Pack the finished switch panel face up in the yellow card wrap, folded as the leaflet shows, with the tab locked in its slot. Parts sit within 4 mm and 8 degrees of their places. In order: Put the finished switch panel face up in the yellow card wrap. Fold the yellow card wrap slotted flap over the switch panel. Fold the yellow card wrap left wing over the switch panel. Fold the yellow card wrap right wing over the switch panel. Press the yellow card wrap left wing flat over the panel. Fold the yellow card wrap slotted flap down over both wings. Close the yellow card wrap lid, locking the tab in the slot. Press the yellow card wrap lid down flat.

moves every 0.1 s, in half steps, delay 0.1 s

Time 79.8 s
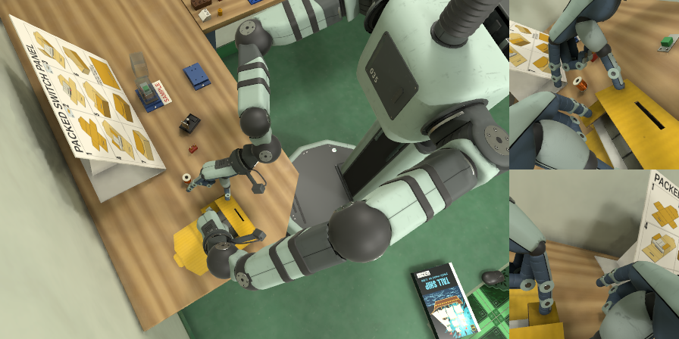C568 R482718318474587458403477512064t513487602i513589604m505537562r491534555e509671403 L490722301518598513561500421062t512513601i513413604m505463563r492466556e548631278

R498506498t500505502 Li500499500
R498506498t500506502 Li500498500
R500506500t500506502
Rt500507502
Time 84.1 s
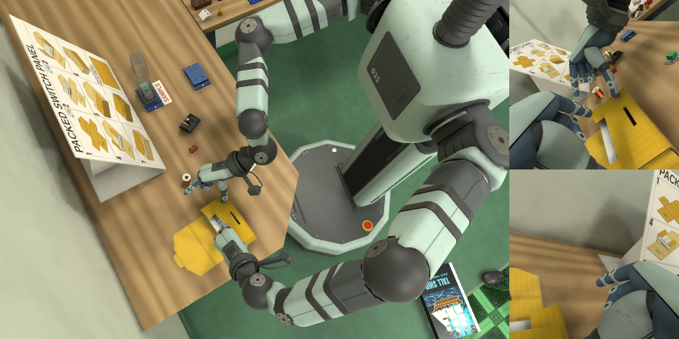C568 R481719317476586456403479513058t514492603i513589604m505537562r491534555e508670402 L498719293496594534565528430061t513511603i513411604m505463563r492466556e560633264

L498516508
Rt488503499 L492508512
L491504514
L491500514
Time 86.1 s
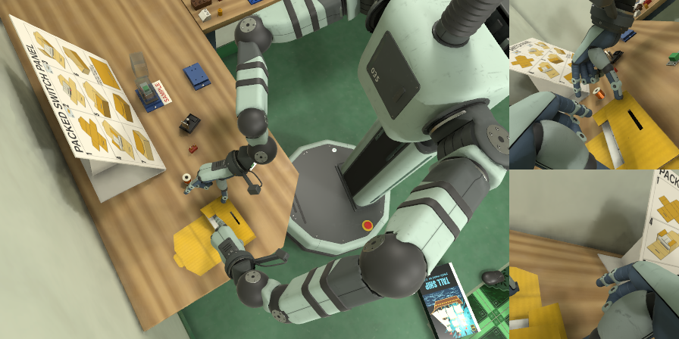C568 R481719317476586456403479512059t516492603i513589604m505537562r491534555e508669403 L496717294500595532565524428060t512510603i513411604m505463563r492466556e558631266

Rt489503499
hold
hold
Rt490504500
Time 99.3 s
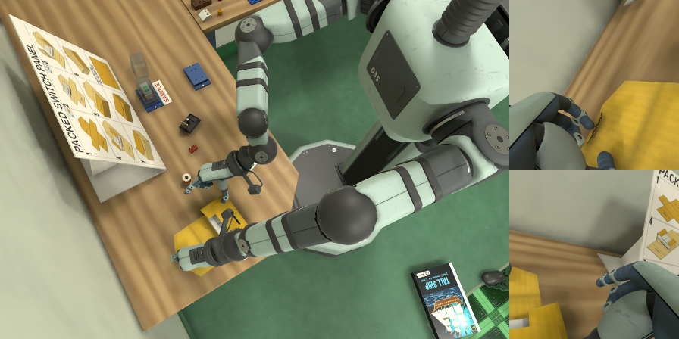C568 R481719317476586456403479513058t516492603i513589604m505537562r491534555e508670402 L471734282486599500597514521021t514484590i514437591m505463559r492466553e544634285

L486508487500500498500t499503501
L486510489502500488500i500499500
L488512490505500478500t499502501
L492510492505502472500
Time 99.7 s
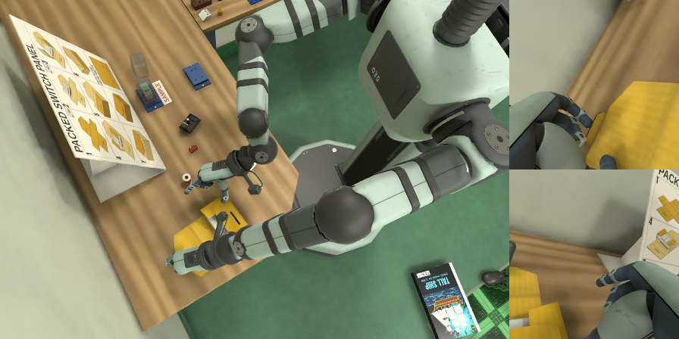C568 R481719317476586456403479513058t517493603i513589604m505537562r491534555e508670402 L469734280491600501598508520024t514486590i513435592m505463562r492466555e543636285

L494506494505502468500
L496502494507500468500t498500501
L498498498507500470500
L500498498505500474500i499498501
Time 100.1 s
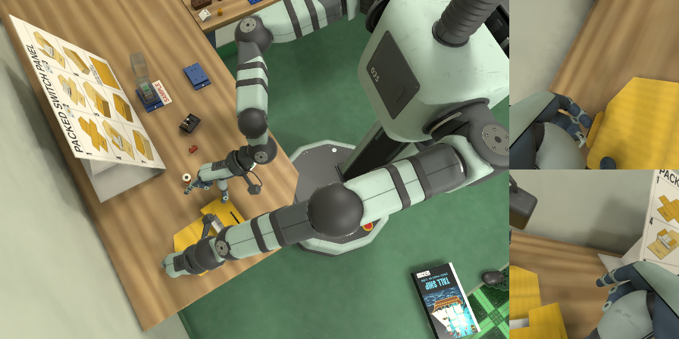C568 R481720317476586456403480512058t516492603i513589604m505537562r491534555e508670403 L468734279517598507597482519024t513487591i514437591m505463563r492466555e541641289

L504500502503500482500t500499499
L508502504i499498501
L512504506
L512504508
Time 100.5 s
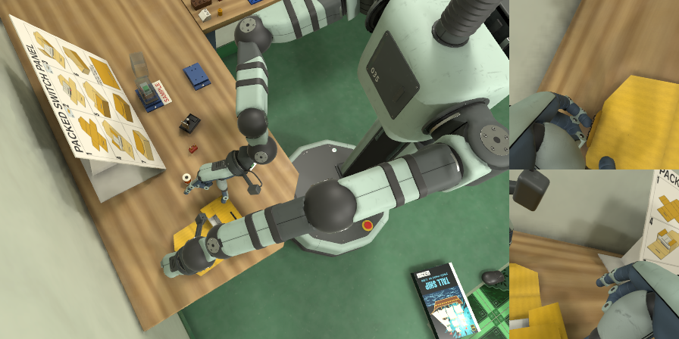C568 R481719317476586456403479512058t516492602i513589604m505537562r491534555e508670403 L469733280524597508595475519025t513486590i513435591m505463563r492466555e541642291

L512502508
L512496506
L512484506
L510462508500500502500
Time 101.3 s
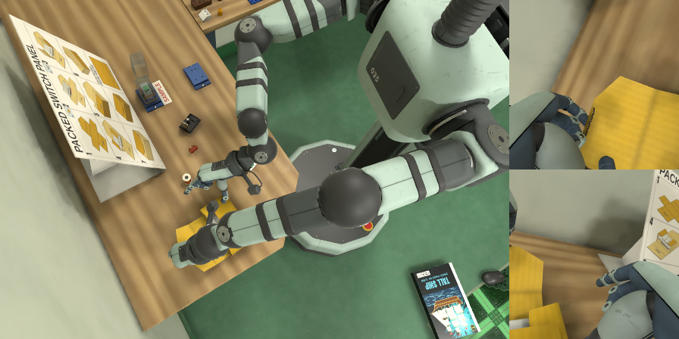C568 R481719317476586456403479512059t516492602i513589604m505537562r491534555e508670403 L477720285521597507596478517025t513486590i513434592m505463563r492466555e545622289

L537458527500504504500i500502499
L539468525502504506500
L541478524504506508500i500502500
L541488522504508510500e527472477
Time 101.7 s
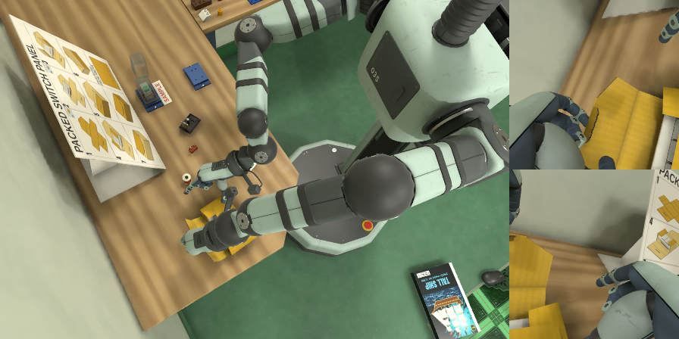C568 R481719317476586456403479512059t516492602i513589604m505537562r491534555e508670403 L485713291517598507597483514024t513486590i513435591m505463563r492466555e550610288

L535494515504506508500
L520498507
hold
hold
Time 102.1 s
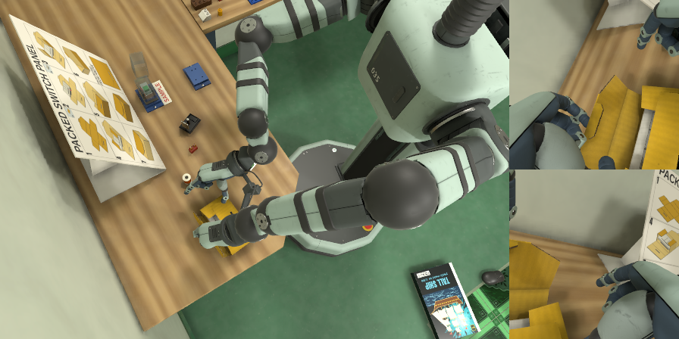C568 R481719317476586456403479512058t516492602i513589604m505537562r491534555e508670403 L490712293513599508598486511024t513486590i513436592m505463563r492466555e553607285

L498502500
L500502500500502500500
hold
hold
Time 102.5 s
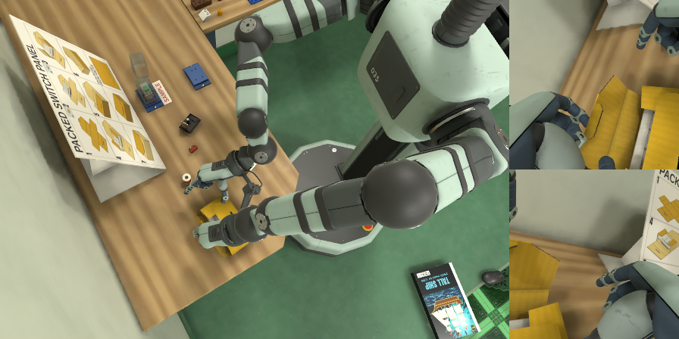C568 R481719317476586456403480512058t516492602i513589604m505537562r491534555e508670403 L490712293513599508599486510024t513486590i513436591m505463563r492466555e553607285

hold
Rt487503500
L502502502t500502500i500498499
L512502504502504504500t500506502i499493501
L524502509502510506500t500509505i499488505
L530502509502512508500t500511509i500484510
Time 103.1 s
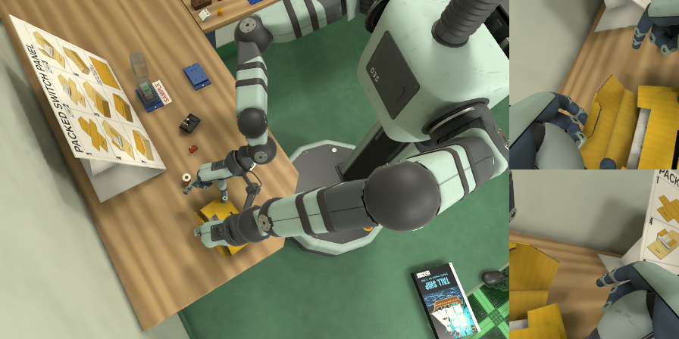C568 R481719317476586456403480513059t516491603i513589604m505537562r491534555e508670403 L492712294511599508599488508029t513489591i513431592m505463563r492466555e554607285

L528502507504512508500t500511511i501485511
L526502507504512508500t500507509i502494509
R504524502 L526502507504512508500i502501505
R504522502 L526504505504514510500t500501501i502506503
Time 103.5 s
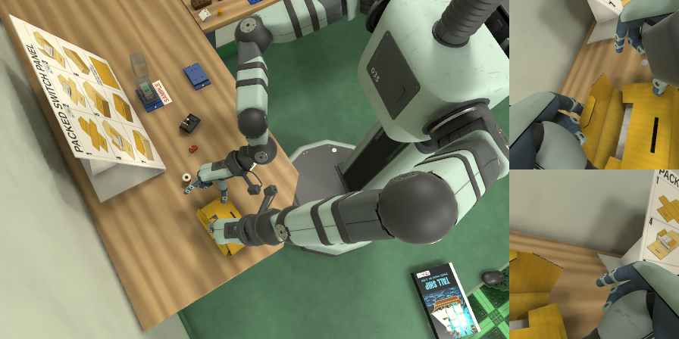C568 R481719317476586456403480513058t516492603i513589604m505537562r491534555e508670403 L498712295505599510600495498051t513502604i513414604m505463563r492466555e559606279

R504518502 L524506503504516512500i501507502
R504516502 L524508499504516512500t500501500i500506502
R504512504 L522510499506516512500i499505501
L522512501506516512500
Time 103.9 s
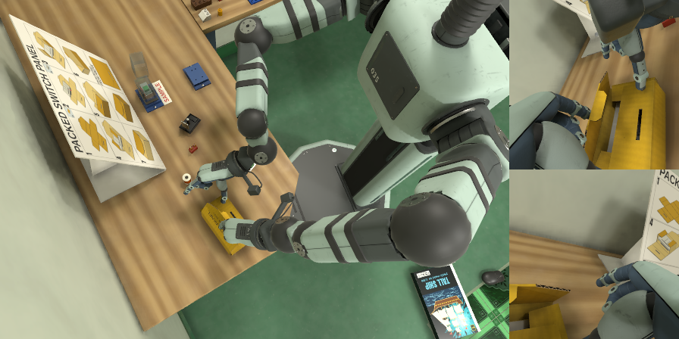C568 R481719317476587456403479512058t515492603i513589604m505537562r491534555e509670402 L503714296497599513599505485049t513503604i514418606m505463563r492466555e563608272

R504510506 L520514499506516512500i499505500
L516516499506516512500
R502512508t489503499 L512516498504514512500i500504499
R500512508 L510518498504512512500
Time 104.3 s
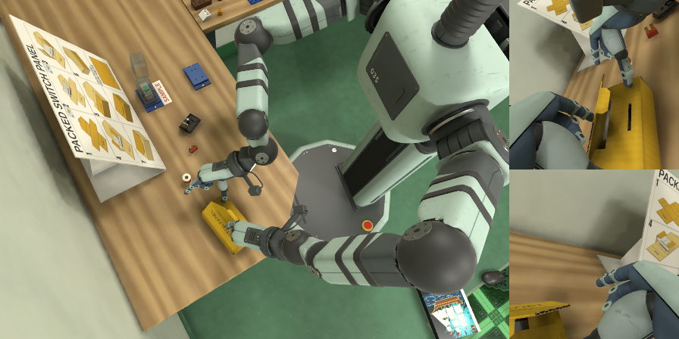C568 R481719317475586456403478513058t515493603i513589604m505537562r491534555e509670402 L506717295489598517595515474049t513502604i513419605m505463563r492466555e566614265

L508518498504512512500
Rt489503499 L506518498504514512500i500504500
Rt490503499 L504518498504514510500
Rt490503500 L502512500502508506500
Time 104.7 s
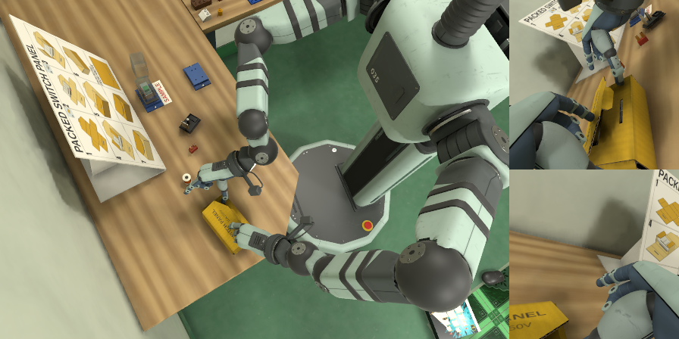C568 R481719317475586456403478513058t515492603i513589604m505537562r491534555e509670402 L507720295483596521591524467048t513502604i513419604m505463563r492466555e567620262

L502504500
hold
Rt490504499
Rt490504499
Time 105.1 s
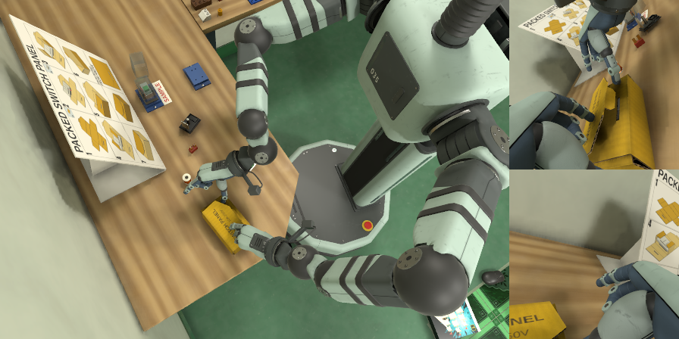C568 R481719317475586457403478513059t515491603i513589604m505537562r491534555e508670402 L507721295481596522590526465048t513503604i513420604m505463563r492466555e567622260

hold
Li500503501
Rt491503500
hold
Li500502501
Rt491503500
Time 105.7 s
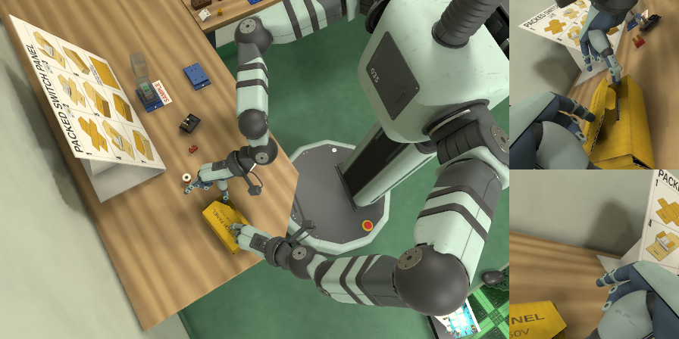C568 R481719317475586457403478512059t516492603i513589604m505537562r491534555e508670402 L507721295481596522590526465048t513503604i513420605m505463563r492466555e567622260

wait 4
Li500501500
hold
hold
L498502502500494500500
L496504500500488500500i500501500
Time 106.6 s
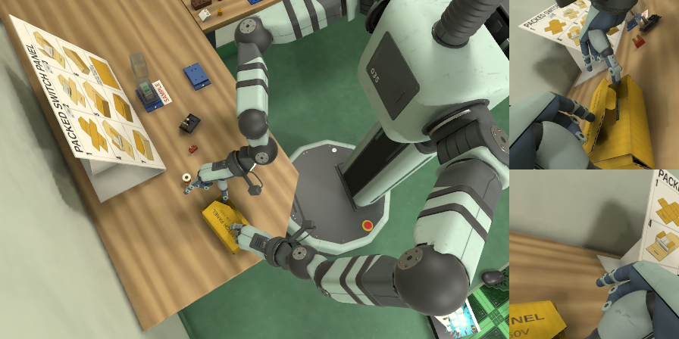C568 R481719317475587457403478512059t516492603i513589604m505537562r491534555e508670402 L507721295481596522590526465048t513503604i513420605m505463563r492466555e567623260

L494506498500490500500
L490508496
L490508494
L492506496
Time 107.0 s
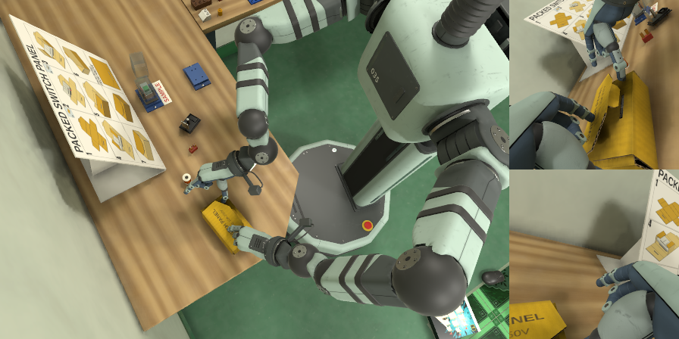C568 R481719317475586457403478512059t516492603i513589604m505537562r491534555e508670402 L505722294479596521592526470048t513503604i513420605m505463563r492466555e567624260

Rt490503500 L496504498i500501500
L498504500
hold
Li499501500
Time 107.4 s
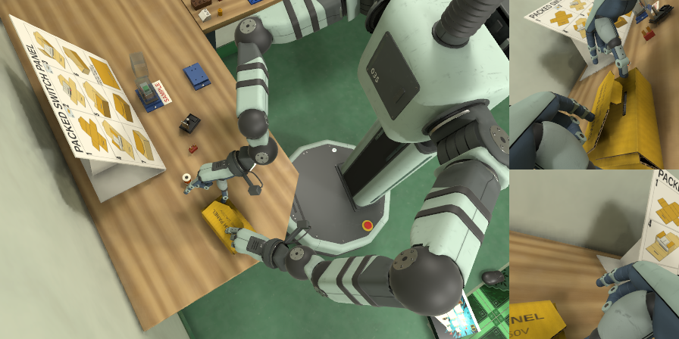C568 R481719317475586457403478512059t516492603i513589604m505537562r491534555e508670402 L504722293479595521592527470049t513503604i513419605m505463563r492466555e567624260

hold
hold
hold
hold
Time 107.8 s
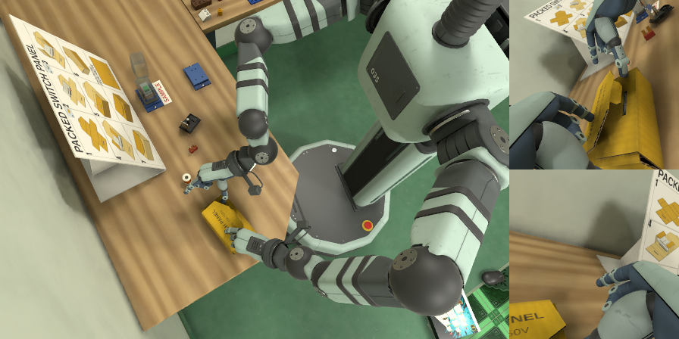C568 R481719317475586457403478512058t516492603i513589604m505537562r491534555e508670402 L504722293479595521592527470049t513503604i512419604m505463563r492466555e566624260

hold
Rt490503500
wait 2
L502504500
L502506500
Li500501501
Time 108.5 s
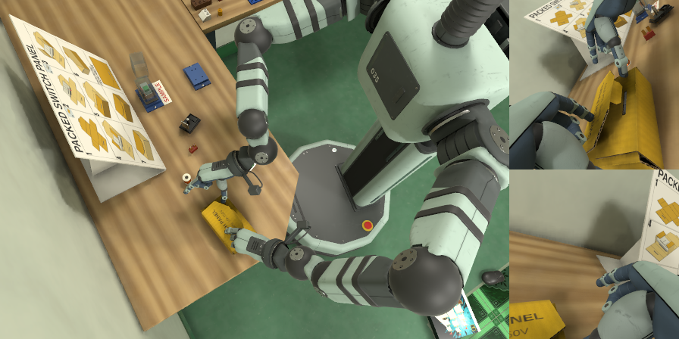C568 R481719317475586457403478513059t516492603i513589604m505537562r491534555e508670402 L505723293479595521592527470049t513503604i512418604m505463563r492466555e567625260

L498506500i500502501
hold
L496504498
L494502496i501503500
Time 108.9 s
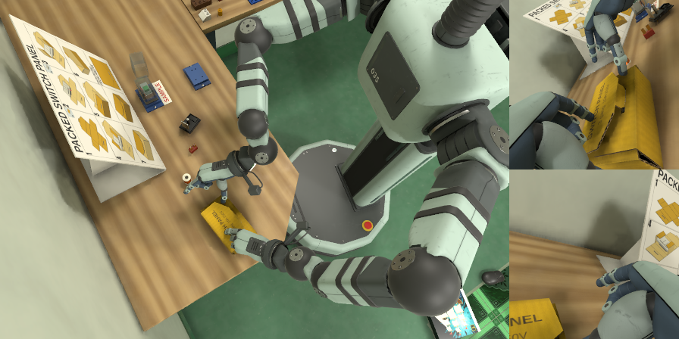C568 R481719317475586457403478513059t516492603i513589604m505537562r491534555e508670402 L504723293479595521592527470049t513503604i512418605m505463563r492466555e566625260

L494502498
hold
Rt490503499
L500502500i499502501
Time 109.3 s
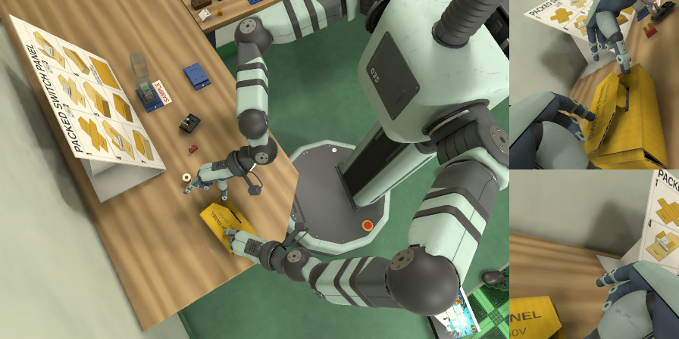C568 R481719317475586457403478513059t515492603i513589604m505537562r491534555e508670402 L503723292479595521592527470048t513502604i513419604m505463563r492466555e566625260

hold
hold
Rt491504500
hold
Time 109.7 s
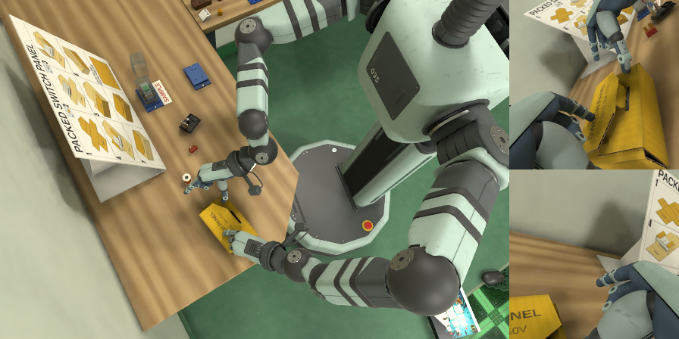C568 R481719317475586457403478512058t515492603i513589604m505537562r491534555e508670402 L503723292479596521592527470049t513503604i513419605m505463563r492466555e566625260

Li500503500
hold
hold
Rt491503500
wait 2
L500502502
L500504502
hold
L502506502
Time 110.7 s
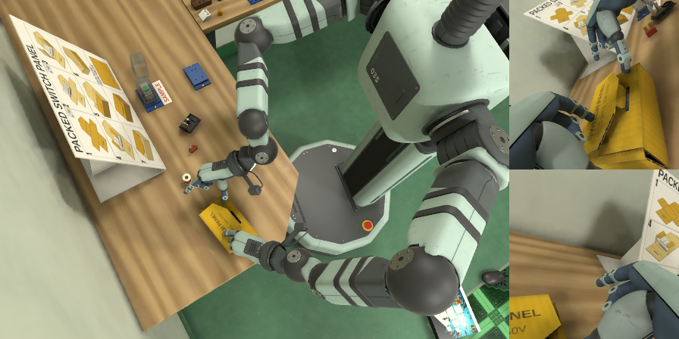C568 R481719317475586457403478512058t516492603i513589604m505537562r491534555e508670402 L503723292479595521592527470049t513503604i512419604m505463563r492466555e566626260

hold
hold
hold
Li500504501
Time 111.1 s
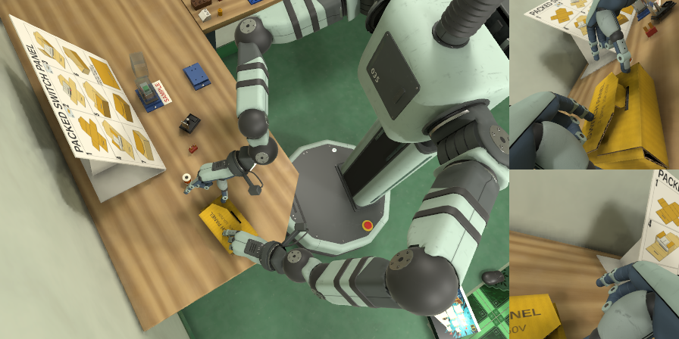C568 R481719317475587457403478512058t516492603i513589604m505537562r491534555e508670402 L503723292479595521592527471049t513503604i512418604m505463563r492466555e566626260

Rt490503500
hold
Li501505501
hold
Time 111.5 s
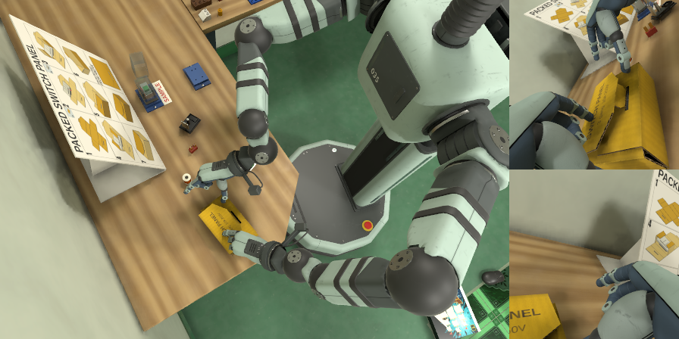C568 R481719317475586457403478512059t516492603i513589604m505537562r491534555e508670402 L503724292479595521592527471049t513503604i512418604m505463563r492466555e566626260

Rt490503499
hold
L502502502
Rt491504500 L502500502i501506501
L504500504
hold
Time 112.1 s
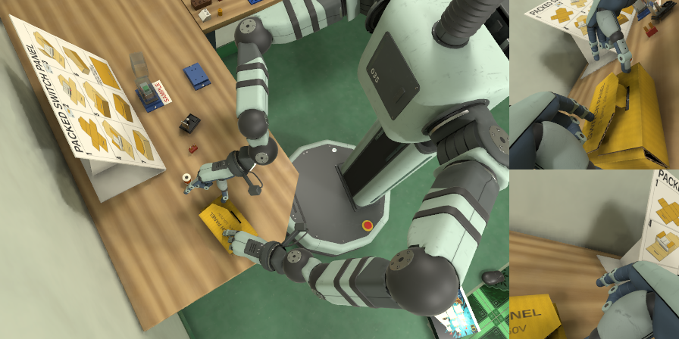C568 R481719317475586457403478512059t516492603i513589604m505537562r491534555e508670402 L503723292479595521592527471049t513503604i513419605m505463563r492466555e566626260

Rt491504500 L504504504
hold
L502504502500500498500
Li500503501
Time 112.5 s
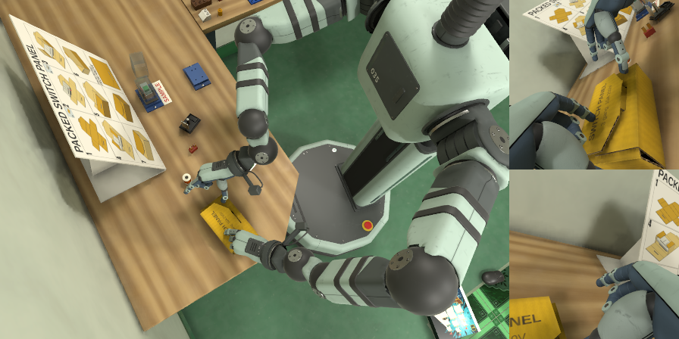C568 R481719317475587457403478512058t516492603i513589604m505537562r491534555e508670402 L504724292479596521592526470048t513503604i513420605m505463563r492466555e566626260

hold
Rt491503500
Li499503500
hold
hold
Li499502500
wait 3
Rt490503500
R500510506 L502502502
R500508506 L504502504
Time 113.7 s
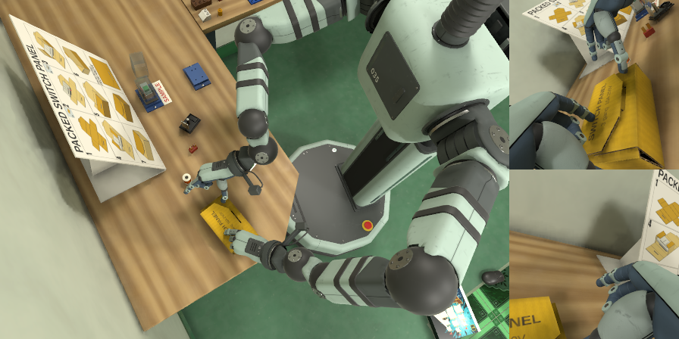C568 R481719317475586457403478512058t516492603i513589604m505537562r491534555e508670402 L504724292480596521592526470048t513503604i513420605m505463563r492466555e566626260

R500506504 L508502506
R500506504 L512504510i500502501
L512504510
R500506506 L512504510i501504501
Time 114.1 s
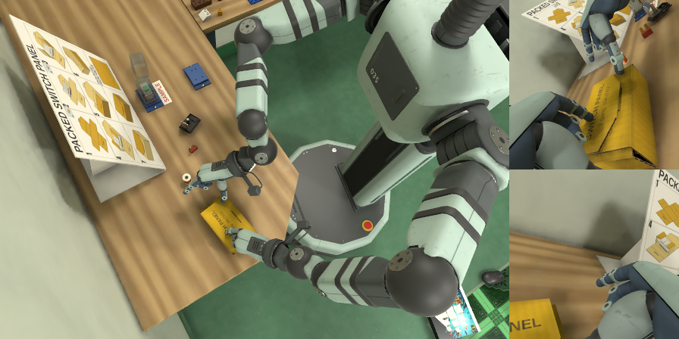C568 R481719317475587457403478512059t514492603i513589604m505537562r491534555e508670402 L505724294479596521592526471050t513503604i511417604m505463563r492466555e566626260

Rt492503499 L510506510
L508508508i502506501
hold
Rt494503500 L504508504i503507501
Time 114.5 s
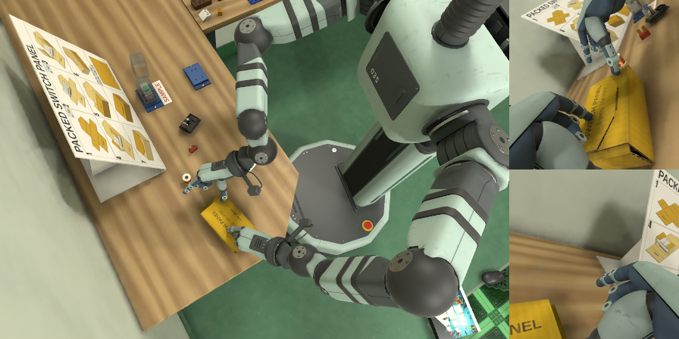C568 R480719317475587457403478512058t513492602i513589604m505537562r491534555e508670402 L506725294479595521592527471050t513502604i511416604m505463563r492466555e566626260

Li503508502
Li503509502
hold
Li503510502
Rt495503500
Li503510502
Li503511502
hold
Li504511502
Li504512502
hold
Li503512501
Li502512501
Li502512501
hold
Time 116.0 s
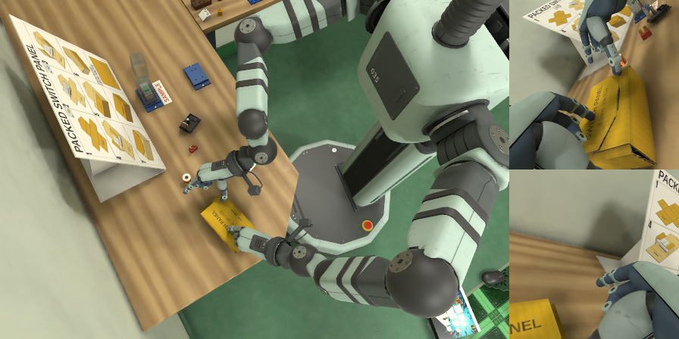C568 R480719317475587457403478512058t513493603i513589604m505537562r491534555e508669402 L506724295478595522592528471049t513503604i513419604m505463563r492466555e566627260

Li501512501
hold
hold
hold
hold
hold
Li501512502
hold
hold
hold
Li501512501
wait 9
Rt495503500
Li501512501
hold
R500504504t498505501i500492500 L508508502t500497497i500506496
R500498504t499510497i500488496 L508502502t500493492i500507492
R502492504t499515490i500486491 L506494502t500491489i500510489
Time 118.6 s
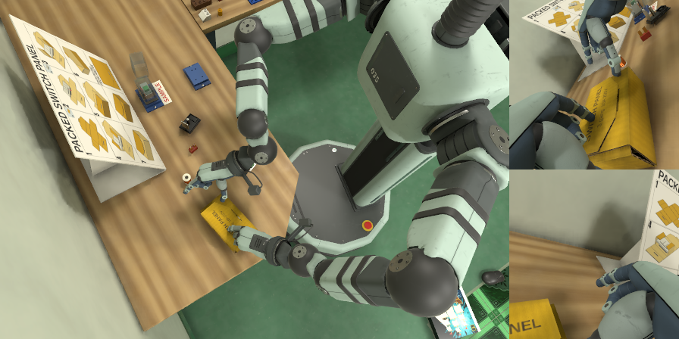C568 R480719317475587457403478512055t513493603i513584604m505537562r491534555e508670402 L506724295478595522592527471046t513501603i513420603m505463563r492466555e566626260

R504482502t500515488i500489488 L502484502t500490489i500511490
R504474502500492504500t501509493i500494495 L502472502500502500500t500493499i500507499m500500499
R502470502502476510500t500503499i500496499m500500499 L504466502500504502500t501483497i502516496m500500497r500500498
R500474500501462516500t500499499i500499498m500500501 L504470500500508506500t500500498i500500498m500501500r500500501
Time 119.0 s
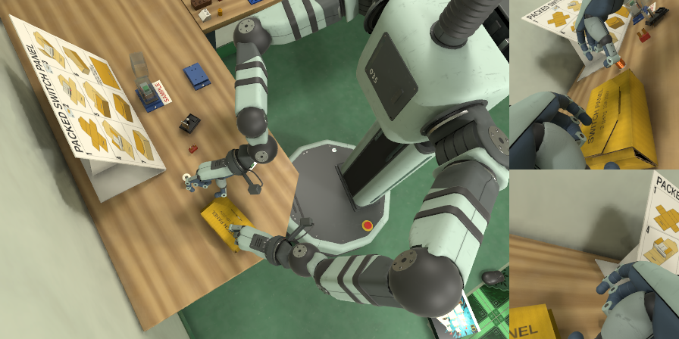C568 R480715317474586457403475507031t513510593i513570594m505537562r491534555e506665405 L507721294480596522592526470029t513490594i513433594m505463562r492466555e568622260

R500488500501454516500t500500499i500501500 L504482498500514508500t500502496i500497497m500500501r500500501
R498500502503448516500t500501500i501498500m500500499r500500499e483396519 L504494492502518510500t499505498i499494500
R498504502503446518500t500499499i500501499m500499500r500500501 L504498492502520512500t500502499i500497500
R498506502501446520500t500500499i500501500m500499500 L506500492502520512500i500499500
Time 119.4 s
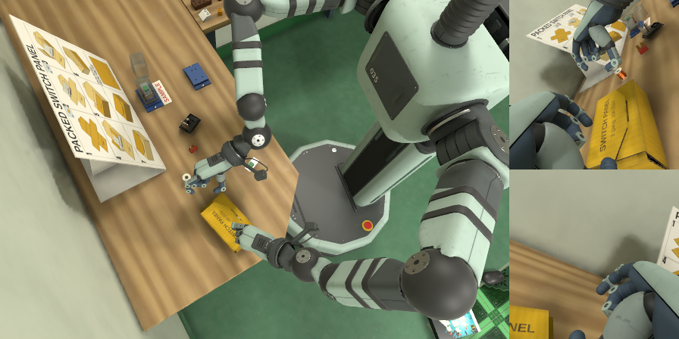C568 R480713317480585451411463473031t513510593i513569594m505537562r491534555e502643408 L507717293476594524586532460027t513488591i513433592m505463562r492466556e571623258

R498506502501444520500t500502499i500499500m500500499r500499500e500470500 L506500494502518510500
R498504502501446520500t500507499i501494499m500500497r500500497 L506500494502518510500t500501500
R498504502501446518500t500508499i501491498r500500497 L506500494502518512500
R500506498501446518500m500500497 L506502494502518512500
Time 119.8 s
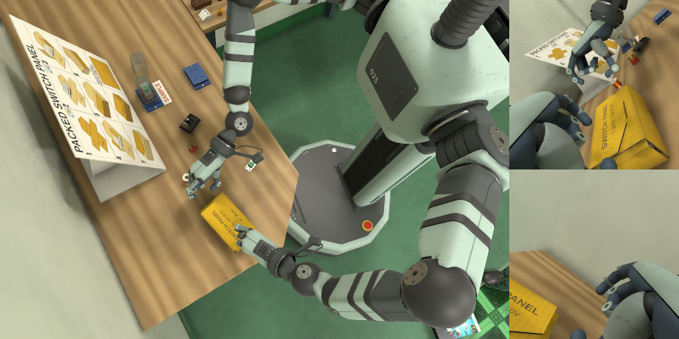C568 R480715317487583446432453444028t513512592i513568594m505536561r491534555e503639408 L508718292473592529578538450028t513488591i513432592m505463563r492466556e572626256

R500508498501446518500t500496499i499504499m500500503r500500502 L506504494502520510500
R500510498501446518500t500496499i499503499 L504504494500520510500
R502510498501446518500t499495500i499505500 L502506496500518512500
R502512498501446518500t500497500i500502500 L500510500502518512500
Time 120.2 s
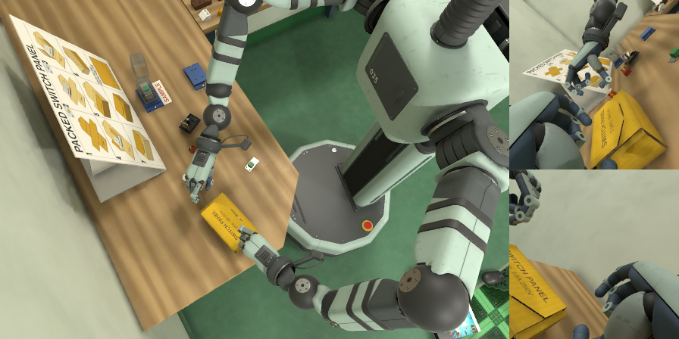C568 R480717316499583445472447420026t513513591i513566591m505536562r491534555e503643405 L509718290470589534565545439028t513489591i513432592m505463563r492466556e572632255

R504514496503446518500 L496518506502516510500
R506518492503452518500t500499500 L494524510502510506500
R511526486501460514500 L491524514
R517530487502472510500 L491520514500502500500
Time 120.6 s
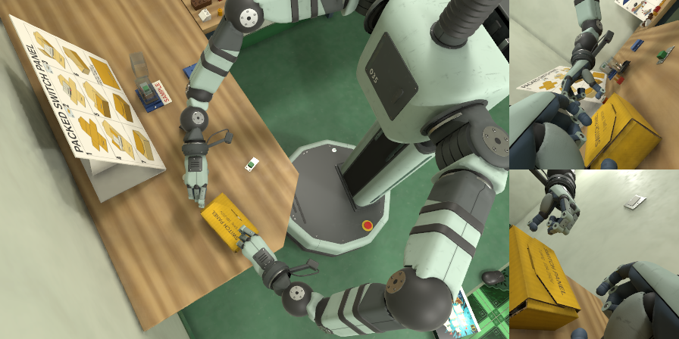C568 R480721314507585448511447416029t513511591i513567592m505536563r491534555e505654399 L507723291468587538555550434028t513489591i513432592m505463563r492466556e569640256

R518528489500486504500 L494514512
R514520491 L498508508
R508510496 L500502506
hold
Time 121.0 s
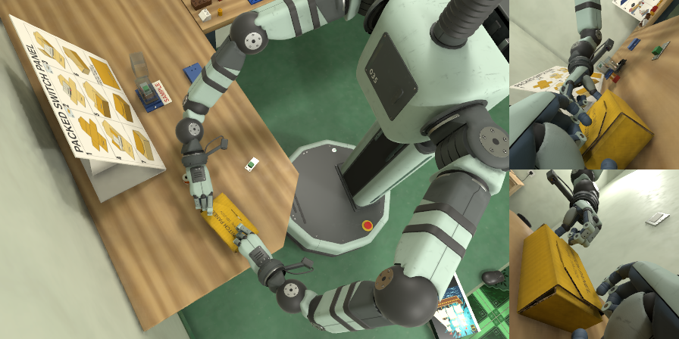C568 R483726311510585449521448417029t513511591i513567592m505536563r491534555e507661397 L506726293468587539555550433028t513489591i513432592m505463563r492466556e568642256

hold
hold
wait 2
R504496506 L502496502
L504496504
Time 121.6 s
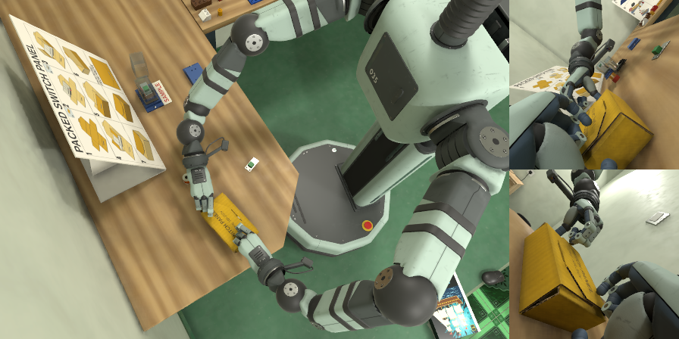C568 R483727311510585449520448417029t513511591i513567592m505536563r491534555e507661397 L506726293468587539555550433028t513489591i513432592m505463563r492466556e568642256

R504496506
L502498502
hold
hold
R504494494504500500500 L498496508
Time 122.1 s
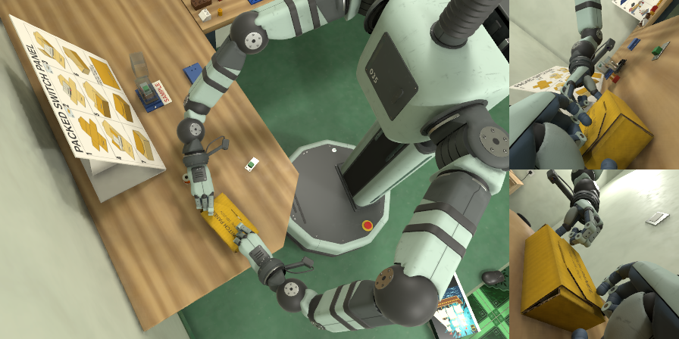C568 R483726312510585449520448417029t513511591i513567592m505536563r491534555e507660397 L506726293468587539555550433028t513489591i513432592m505463563r492466556e568642256

R508490488506502498500 L494496512
R511490486504502498500 L492496512
R510496490 L494498512
R510498492 L494498512
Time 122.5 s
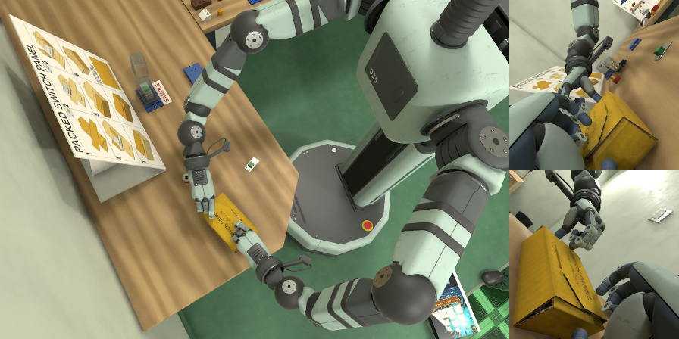C568 R485725309510587451519450415029t513511591i513567592m505536563r491534555e507657395 L505725295468587539555550433028t513489591i513432592m505463563r492466556e566642257

R510498494 L494498512
R510498494 L494498512
R510498494 L494498512
hold
